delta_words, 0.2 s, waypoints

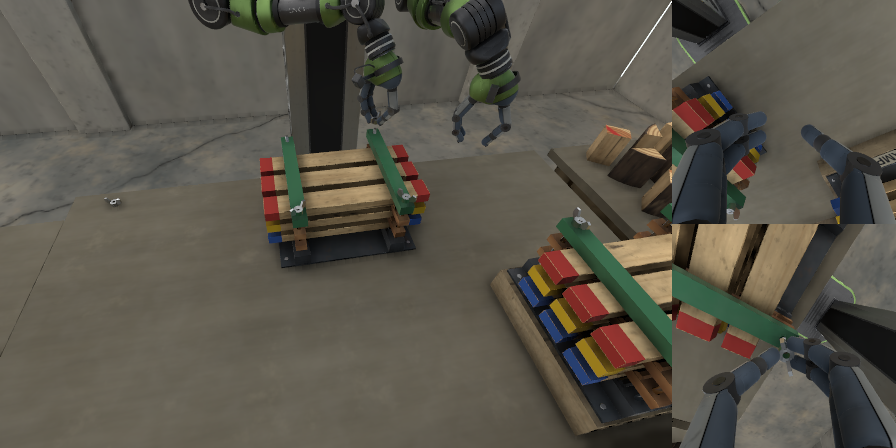R 110 429 724, 0 100 4, -71 -3 70, 8, tips 0 -13 145, 12 11 147, -12 13 146. L 325 425 645, 0 100 0, 91 0 -41, 38, tips 0 28 146, 12 -27 146, -12 -27 147. Base. Camera 629, 2 75 66, 100 -3 0

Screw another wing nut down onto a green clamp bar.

R right 2 down 12 near 2 tipaway 0 close 8t500507497i500495498m500492497 L close 1t500500500i500500500m500500500 B500500500
